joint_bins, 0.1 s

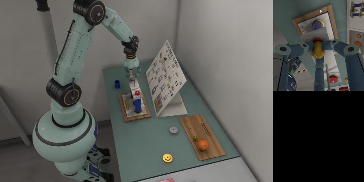R joints -36 22 114 -7 38 91, 349 258 199, 0 0 -100, 64 -77 0, 19, tips 0 -18 144, 15 7 144, -14 11 144. Torso joints 291. Base. Camera 173 -779 1010, 14 73 -66, 97 -22 -4

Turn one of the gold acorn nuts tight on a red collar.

128 128 128 128 128 123 7 128 128 128 128 128 128 127 128 127 128 128 128 128
